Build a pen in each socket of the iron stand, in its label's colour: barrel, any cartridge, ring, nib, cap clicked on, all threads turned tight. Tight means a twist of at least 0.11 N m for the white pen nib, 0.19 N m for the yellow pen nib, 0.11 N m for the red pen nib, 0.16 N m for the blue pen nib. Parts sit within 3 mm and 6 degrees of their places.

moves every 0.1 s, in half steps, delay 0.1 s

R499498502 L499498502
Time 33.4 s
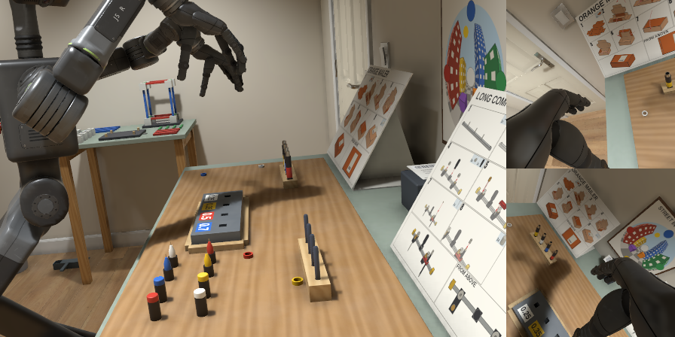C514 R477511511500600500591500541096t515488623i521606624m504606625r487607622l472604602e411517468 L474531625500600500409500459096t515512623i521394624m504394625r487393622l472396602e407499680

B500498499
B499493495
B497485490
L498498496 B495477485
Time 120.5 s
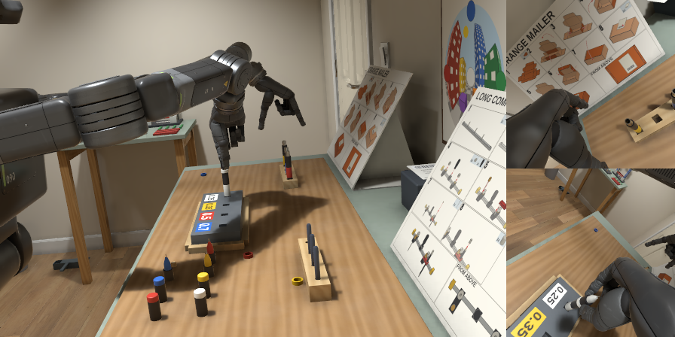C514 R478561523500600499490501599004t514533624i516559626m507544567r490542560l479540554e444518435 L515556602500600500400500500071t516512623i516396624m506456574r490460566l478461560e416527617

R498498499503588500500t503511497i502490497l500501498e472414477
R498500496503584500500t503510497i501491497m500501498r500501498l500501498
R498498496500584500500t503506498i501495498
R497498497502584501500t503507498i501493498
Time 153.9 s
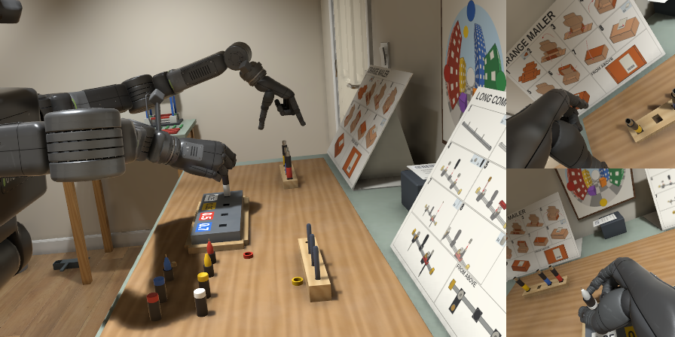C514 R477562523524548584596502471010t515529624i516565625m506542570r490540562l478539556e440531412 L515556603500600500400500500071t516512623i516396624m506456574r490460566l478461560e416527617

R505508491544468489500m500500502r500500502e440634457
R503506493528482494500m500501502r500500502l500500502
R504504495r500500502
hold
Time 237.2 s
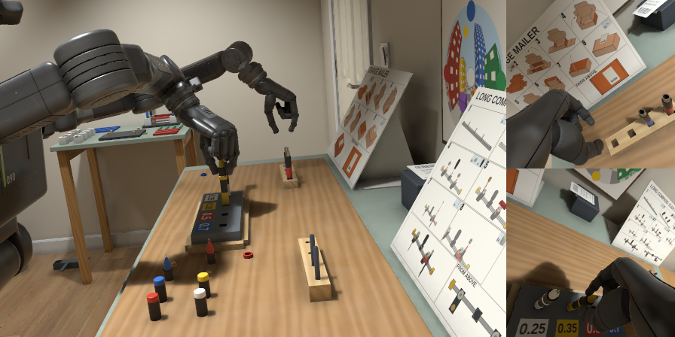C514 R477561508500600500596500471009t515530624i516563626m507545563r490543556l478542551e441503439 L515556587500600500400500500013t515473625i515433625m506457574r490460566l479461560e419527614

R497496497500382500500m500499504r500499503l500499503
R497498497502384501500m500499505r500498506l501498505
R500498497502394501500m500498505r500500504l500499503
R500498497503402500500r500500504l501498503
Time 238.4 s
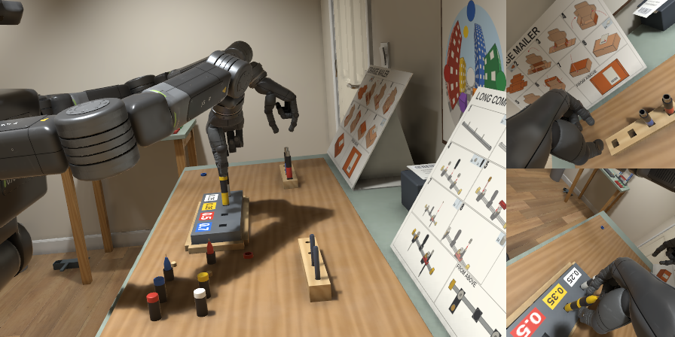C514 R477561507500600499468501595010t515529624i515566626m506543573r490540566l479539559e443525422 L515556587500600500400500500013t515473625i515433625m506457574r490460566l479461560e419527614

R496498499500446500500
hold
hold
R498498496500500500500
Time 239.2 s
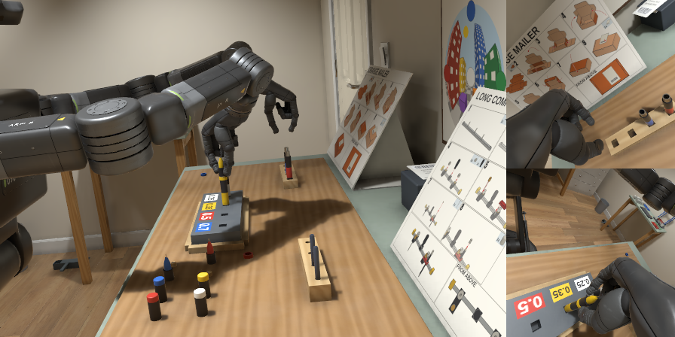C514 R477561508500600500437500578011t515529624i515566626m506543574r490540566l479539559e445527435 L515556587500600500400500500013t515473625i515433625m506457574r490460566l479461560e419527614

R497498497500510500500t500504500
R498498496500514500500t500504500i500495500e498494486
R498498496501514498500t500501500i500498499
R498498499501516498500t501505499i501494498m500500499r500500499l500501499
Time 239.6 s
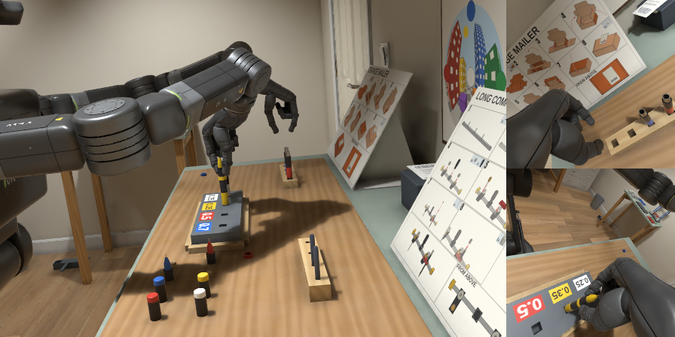C514 R477561508500600500443500582005t515532625i516560626m506544574r490540566l479539559e445527433 L515557587500600500400500500013t515473625i515433625m506457574r490460566l479461560e419528614

R498498499500520500500t501509497i502490497m500500497r500500497l501500498
R498498499500550500500t501510497l501500497
R497498497498586499500t501511497i501489497m500500497r500500497l501500497
R497498495500604500500t502512497m500500497r500500497e477474420
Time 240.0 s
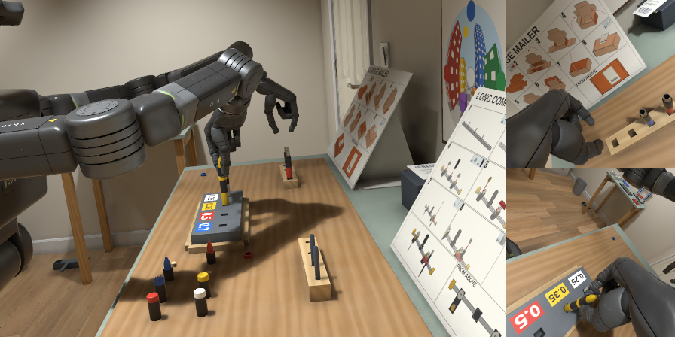C514 R477561508500600499467501594004t514532624i516558625m506544571r490540563l479539557e444527427 L515557587500600500400500500013t515473625i515433625m506457574r490460566l479461560e419528614

R495498496503600500500m500500497r500500497l500500498e474446436
R497498497503596500500i502489496m500500497r500500497l500500498
R497498500500592500500m500500497r500500497l500501498
R497498500500590500500
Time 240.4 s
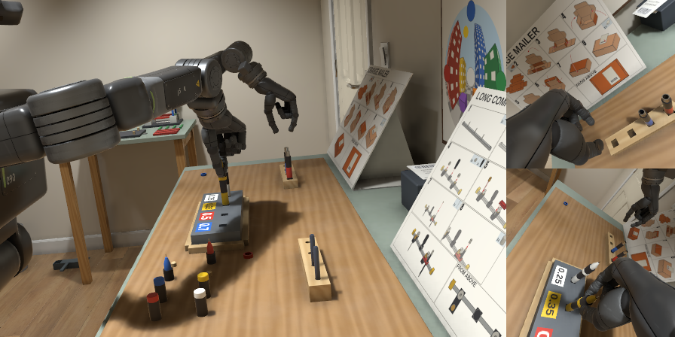C514 R477561507500600499535500593003t514532624i516558626m506544568r490540560l479539554e439518414 L514556587500600500400500500013t515473625i515433625m506457574r490460566l479461560e419528614

R498498499500590500500m500500497r500501498l500501498e494456513
R498498499500592500500e506482528
R498498499500598500500
R497498500500608500500t504512496m500501498r499501499l500501499
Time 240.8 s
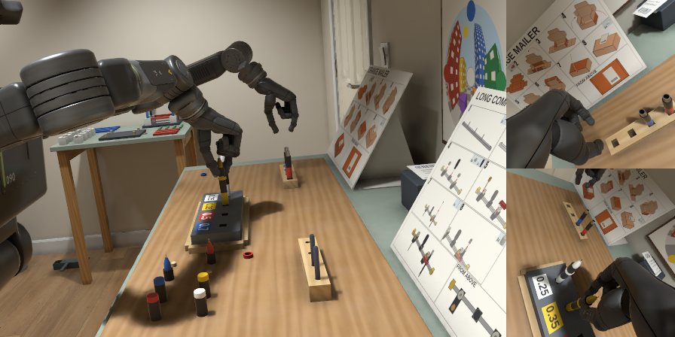C514 R477561508499600499584501555004t514532624i516558625m506544565r490541558l479540552e438509416 L514557587500600500400500500013t515473625i515433625m506457574r490460566l479461560e419527614

R498498499500614500500
R498498499500616500500e511474601
R497498497500618500500i501490497r500501499e505472612
R497498497497616500500
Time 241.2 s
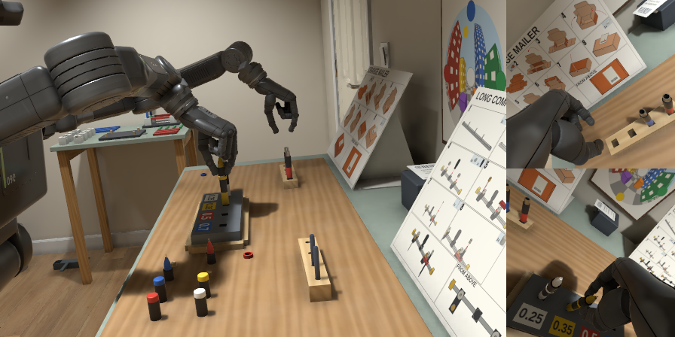C514 R477561508499600501598501479004t514532624i516558625m506545563r490542557l478541551e441504431 L514557587500600500400500500013t515473625i515433625m506457574r490460566l479461560e419528614

R497498497497616500500
R496500499499618502500
R494498501499598502500
R494498501499552502500
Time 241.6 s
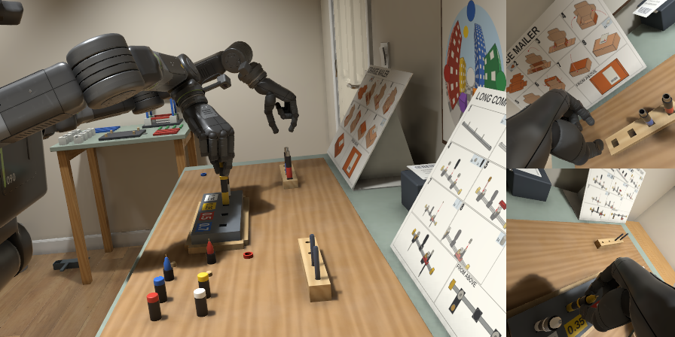C514 R478561508500600500552500415004t514533624i516558626m506545563r490542556l478541551e441504452 L515557587500600500400500500013t515473625i515433625m506457574r490460566l479461560e419528614

R496498499500516500500t504510498i502491497r500501499
R495498496t503506499i501494498r500501500
R497498497502500501500t503505499i501495498m500500501r500500501l500500501
Rm500499502r500499502l501500502
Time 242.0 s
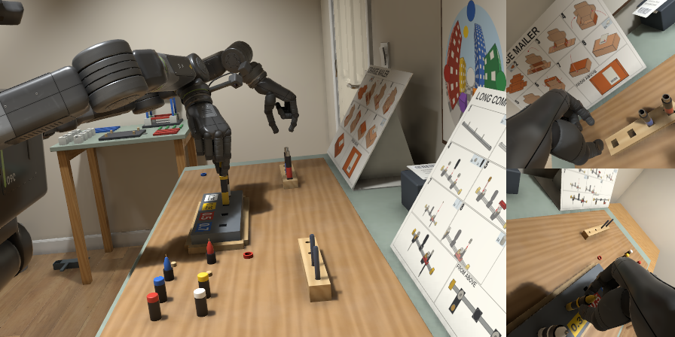C514 R477561507500600500540500408005t515532624i516558626m506545563r490543556l478541551e441507457 L514556587500600500400500500013t515473625i515433625m506457574r490460566l479461560e419527614

Rt501505499i500496499m500500502
R497498497500494500500t500502500i500498500m500500499r500500499l500500499
R497498497500484500500t500499500i500500501
R498498496500450500500i500501500
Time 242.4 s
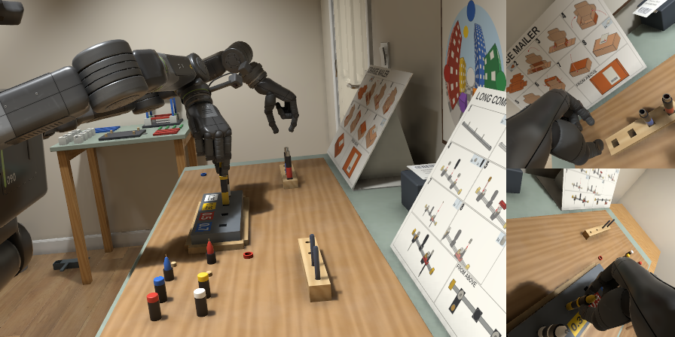C514 R477561508500600500542500409005t515532625i516559626m506545564r490542557l478541552e441507457 L515556587500600500400500500013t515473625i515433625m506457574r490460566l479461560e419527614

R500498497500410500500t500498499i500501499
R497498497502386501500t500497500i500502499r500501500e499478409
R497498497502382501500t500495500i500506499m500500501r500500501l500500501
R497496497501382498500t500498500m500500504r500500503l500500503
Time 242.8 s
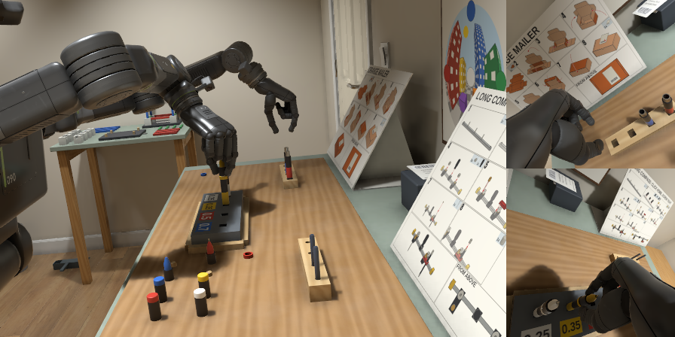C514 R477561508499600500587501451009t515529624i516562626m507545563r490543556l478541551e441504445 L515556587500600500400500500013t515473625i515433625m506457574r490460566l479461560e419527614

R497498497501382498500i499503500m500499504r500499503l500499503e491518393
R497498497500384500500m500499507r500497504l501498505
R498498499502386501500r500497504l501499503e488534416
R498496499502392501500m500501504r500498504l500500503e489532434
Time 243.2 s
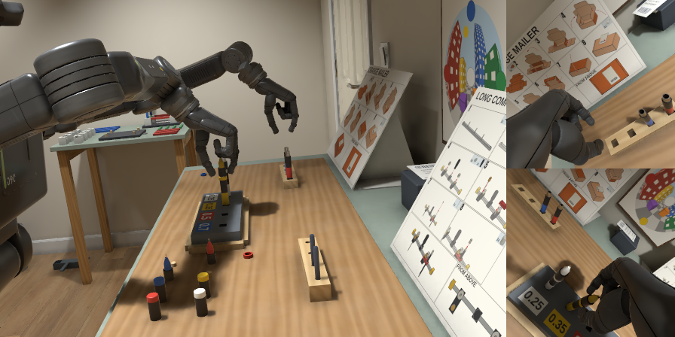C514 R477561508499600499595501531012t515527624i515566625m507543569r490540561l478540556e440506424 L515557587500600500400500500013t515473625i515433625m506457574r490460566l479461560e419528614

R500496497503402500500m500500502r500500502l500500502
R500500497502408501500m500500502r500500502
R501498498502408501500l501500501
R501498498501410498500m499500502r500500502l501500501e514566508
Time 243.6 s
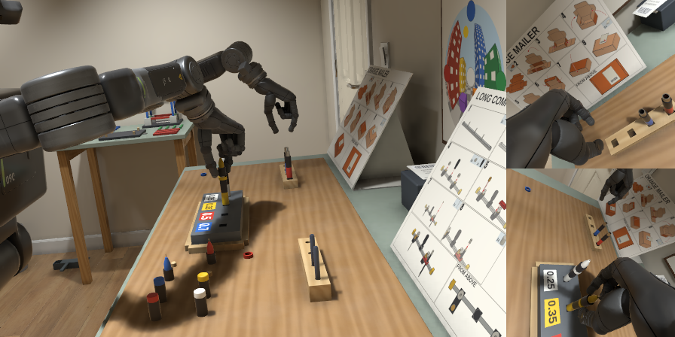C514 R477561508499600499553501585012t515528624i515566625m507544572r490539564l478540558e438514413 L514556587500600500400500500013t515473625i515433625m506457574r490460566l479461560e419527614

R500498497501404498500r500501501
R497500497500400500500m500500501r500501501l500499501
R497498497500394500500
R497498497500388500500
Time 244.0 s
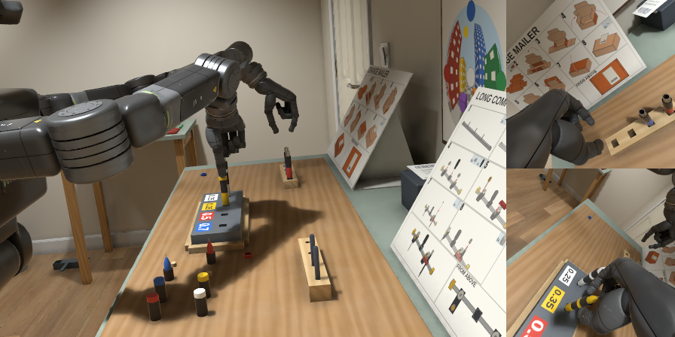C514 R477561507500600499488501599012t515528624i515566625m506543574r490540566l479539559e442525418 L515556587500600500400500500013t515473625i515433625m506457574r490460566l479461560e419527614

R496498499500400500500
R497498500500442500500
R497498497500480500500
hold
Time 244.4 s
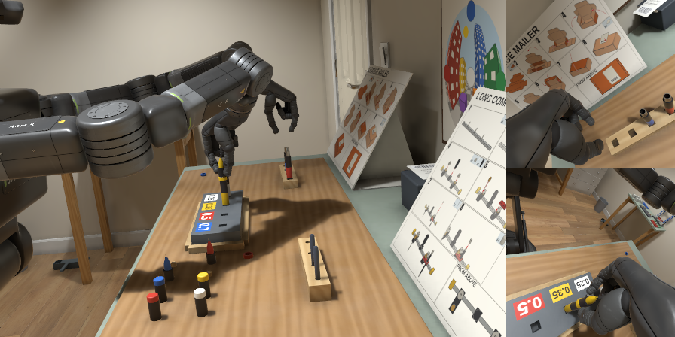C514 R477561508500600500438500578012t515528624i515566625m507543574r490540566l479539560e445528435 L515557588500600500400500500013t515473625i515433625m506457574r490460566l479461560e419527614

hold
hold
hold
R498498499500506497500t500504500i501495500
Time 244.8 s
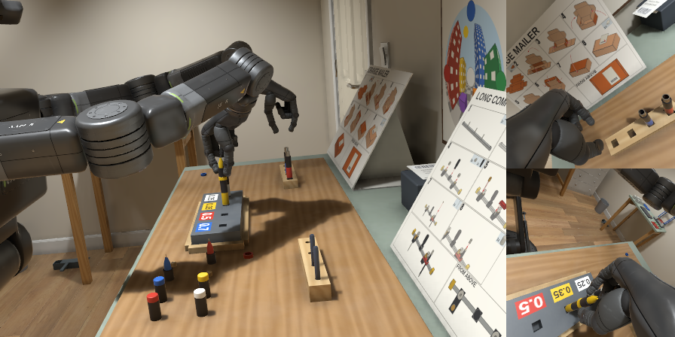C514 R477561507500600500438500578012t515528624i515566625m507543574r490540566l479539560e445528435 L515556587500600500400500500013t515473625i515433625m506457574r490460566l479461560e419527614

R498498499500510497500
R500498497500514500500t499504500i500495500
R500498497500516500500t500504500i500495500e498496486
R498498496500516500500t500504500i500495500
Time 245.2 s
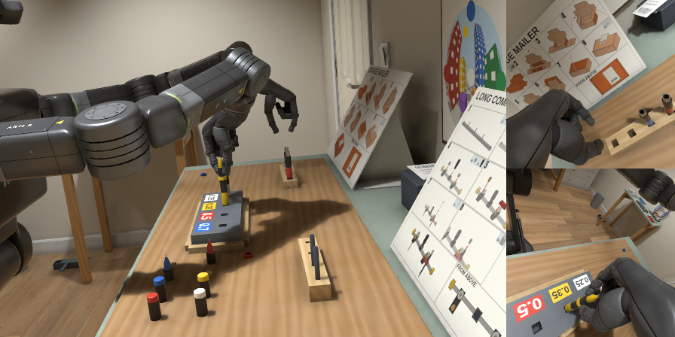C514 R477561508500600500444501583006t515531624i516561626m507544574r490540566l479539560e445528433 L514556587500600500400500500013t515473625i515433625m506457574r490460566l479461560e419527614

R497498497500520500500t500501499i500497499
R498498499500554500500t501506498i501494497m500500499r500500499l500500499
R498498499501590498500t501510497i502490496m500500497r500500497l501500497e481488421
R497496497501602498500t502512497
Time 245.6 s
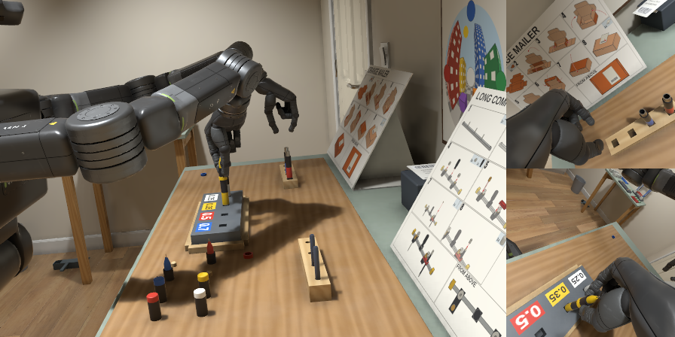C514 R478561508500600499469501595004t515532624i516558625m507544574r490540565l479539559e444528427 L515557587500600500400500500013t515473625i515433625m506457574r490460566l479461560e419528614

R495496496501600498500m500500497r500500497l501501497e476450437
R496498499503596500500i501491497m500500497r500500497l501501497
R497498500503594500500m500500497
R497498500502594501500m500500497r500500497l500500498
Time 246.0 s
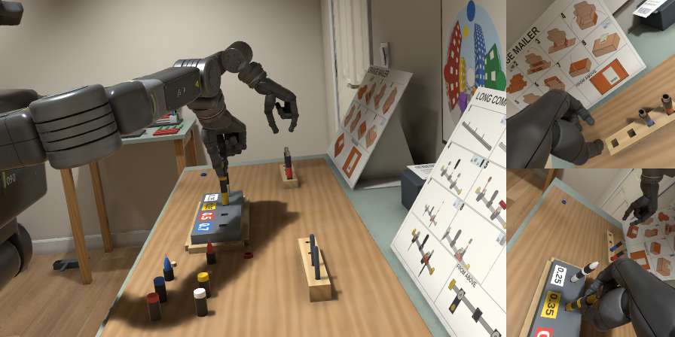C514 R477561507500600499537501593003t514533624i516558625m507544569r491540561l479540555e440519414 L514556587500600500400500500013t515473625i515433625m506457574r490460566l479461560e419528614

R498498499500594500500e499464517
R498498499500594500500m500500497r499501497l500500498e509486533
R498496499500600500500
R498498499500608500500m500500497l500501498
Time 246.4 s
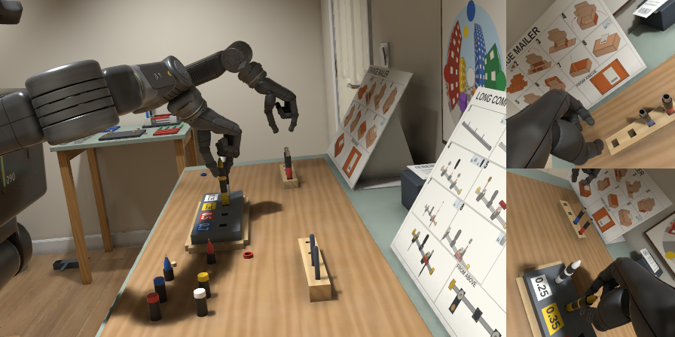C514 R477561508500600499586501551003t514533624i516558625m507544566r490540558l479540553e439512416 L514556587500600500400500500013t515473625i515433625m506457574r490460566l479461560e419527614

R498496499500614500500
R498498499500616500500t503511497m500501498r500501499l500501499e511468604
R497498497500616500500
R497498497497618500500e501484611 Le501502498
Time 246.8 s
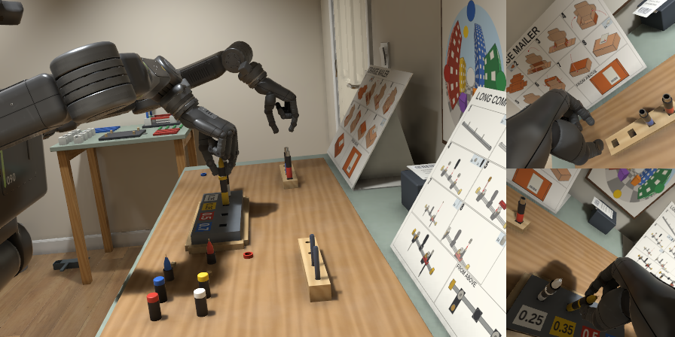C514 R477561508500600501597501475004t514533624i516558625m507545564r490541557l478541551e442507432 L515556587500600500400500500013t515473625i515433625m506457574r490460566l479461560e419527614

R497498497499618502500r500502499l500501500e496494610
R496498499499618502500
R496498499499588502500
R494500498499544502500
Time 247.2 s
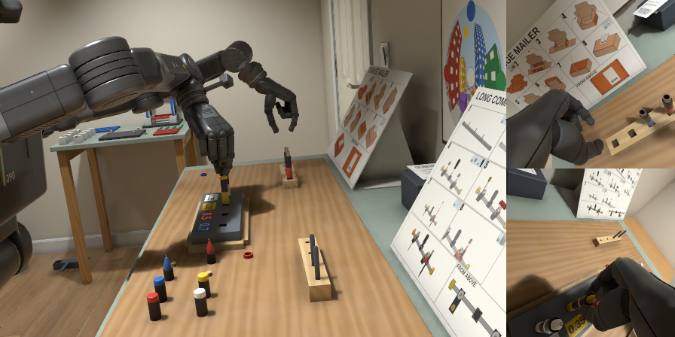C514 R477561508500600500549500413004t514533624i516559625m507545563r490543556l478542551e441505453 L515556587500600500400500500013t515473625i515433625m506457574r490460566l479461560e419527614

hold
hold
hold
hold
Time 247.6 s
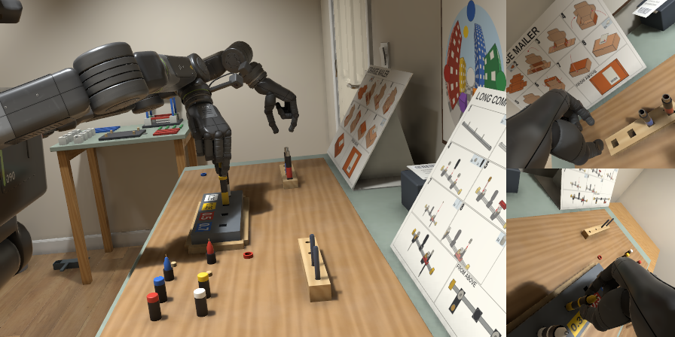C514 R477561507500600500539500408004t514533624i516559625m507545563r490543556l478542551e441507457 L515556587500600500400500500013t515473625i515433625m506457574r490460566l479461560e419527614

R498498499500494500500t503508498i501494498
R498498499500482500500t501502499i500498499
R500498497500444500500t500499500i500501500e501484460
R500498497502408501500t500498500i500501500
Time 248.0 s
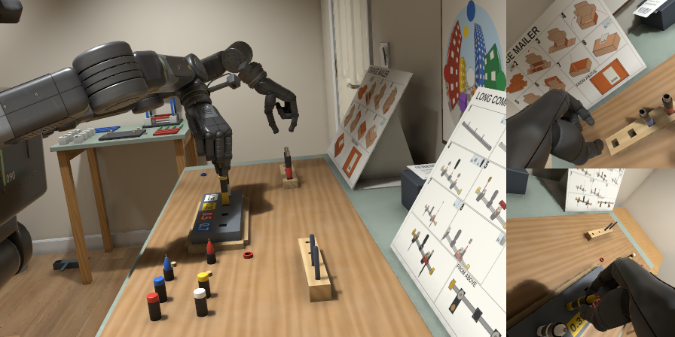C514 R477561508499600500548500412005t515532624i516560625m507545563r490543556l478542551e441507456 L515556587500600500400500500013t515473625i515433625m506457574r490460566l479461560e419527614

R497496497502386501500t500498500i500502500e497476408
R497496497501382498500t500498500i500502500
R497498497501380498500t500498500i500503500
R498496499500382500500t500498500m500500503r500500503l500500502e491518393
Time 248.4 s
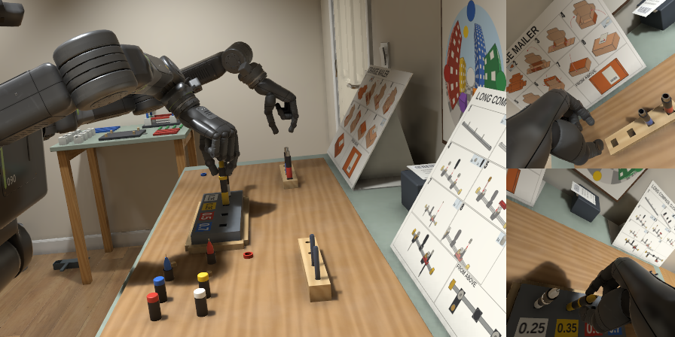C514 R477561508499600500596500472009t515530624i516562625m507545563r490543556l478542551e441503439 L514557587499600500400499500013t515473625i515433625m506457574r490460566l479461560e419528614

R497498497502384501500i499503500m500500505r500499504l501498505
R497498497502386501500m500499504r500496505l501497504e486532415
R497500497502394501500m500497505r500498505l501498504e487528433
R500496500503402500500m499498505r500500504l500500503
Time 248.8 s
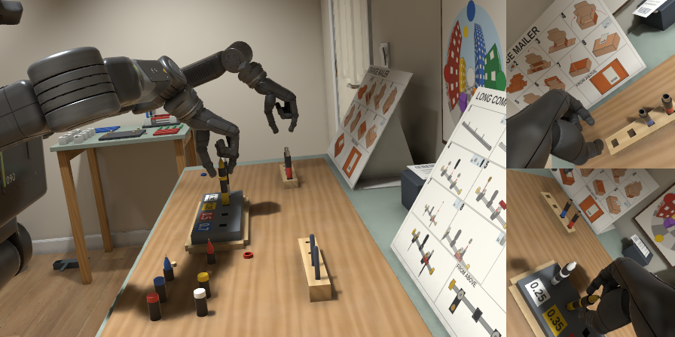C514 R477561507499600499586501551011t515528624i515565625m507544568r490540561l479539555e439508419 L514556587500600500400500500013t515473625i515433625m506457574r490460566l479461560e419528614

R501500498502408501500r500501503l500500503
R501496498503408500500r500500502
R500498497501408498500m500501502r500500502e514570508
R498498496500404500500r500499501l500500501
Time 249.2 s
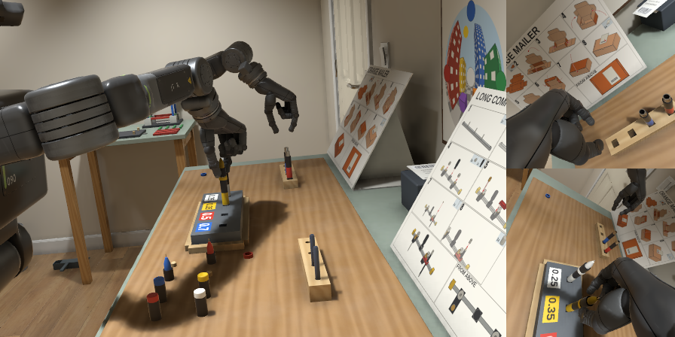C514 R477561508500600499537501593011t515528624i515566625m506542572r490541565l478539559e439516413 L515556587500600500400500500013t515473625i515433625m506457574r490460566l479461560e419528614

R497500497500400500500r500499501
R497500500500394500500m500501501
R498500499500388500500
R498498499501402498500
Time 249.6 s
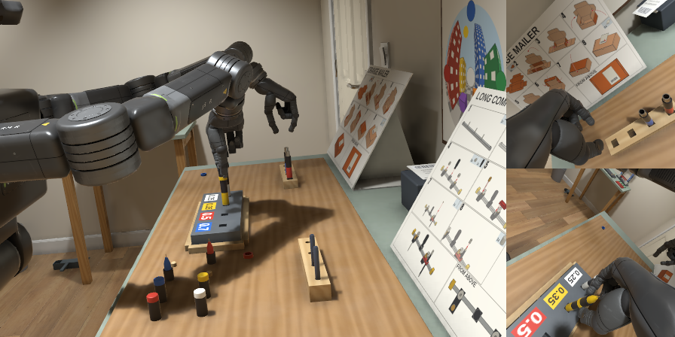C514 R477561507500600499467501595011t515528624i515566625m506543573r490540566l478539560e443527423 L515557587500600500400500500013t515473625i515433625m506457574r490460566l479461560e419528614

R496496499501444498500m500500501
hold
hold
hold
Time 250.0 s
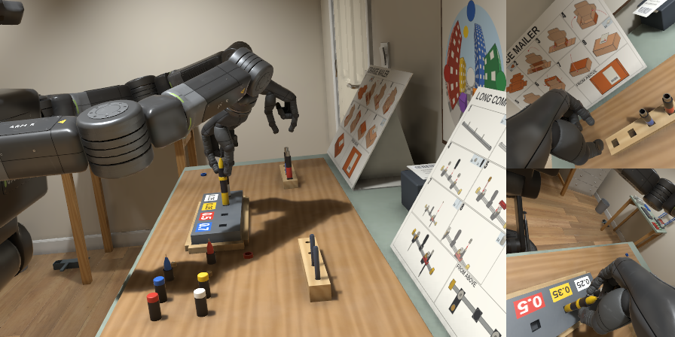C514 R477561508500600500437500578011t515528624i515566625m506543574r490540566l478539560e445528435 L514556587500600500400500500013t515473625i515433625m506457574r490460566l479461560e419528614

hold
hold
R498498499500506500500t500504500i500496500
R500498497500512500500
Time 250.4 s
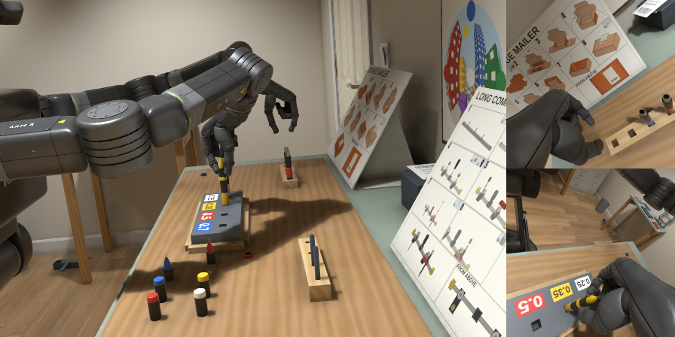C514 R477561508500600500437500578011t515528624i515566625m506543574r490540566l478539560e445528435 L515556587500600500400500500013t515473625i515433625m506457574r490460566l479461560e419528614

R498498496500514500500t500504500i500496500
R497498497500516500500t500504500i500495500e498496486
R498498499500516500500
R498498499500522500500t500499500i500499500
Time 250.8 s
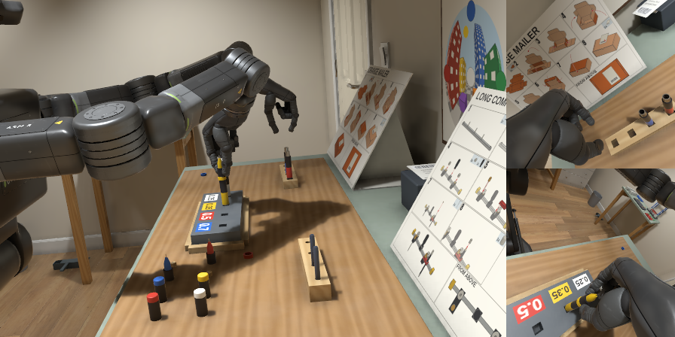C514 R477561507500600499446501584004t515533624i515561626m506543574r490540566l478539560e445528432 L515556587500600500400500500013t515473625i515433625m506457574r490460566l479461560e419528614

R498500499500554500500t501504499i501496499m500500499
R498500496500588500500t501509497i501492497m500500497r500500498l501500498e483490422
R497498495501602498500t502512496i502490496r500500497
R497496497501600498500m500500497r500500497l501501497e478452438
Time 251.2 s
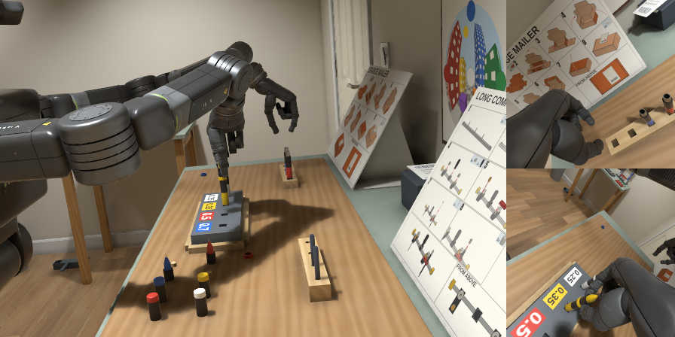C514 R478561507500600499487501599003t514533624i516559625m506543573r490540565l479539559e443527423 L515557587499600500400499500013t515473625i515433625m506457574r490460566l479461560e419528614

R497496500501598498500t503511497i502490497m500500497r500500497
R497496500503594500500i501490497m500500497r500500497l501500498
R496498499503592500500m500500497r500500497l500500498
R497498497500592500500e499466514
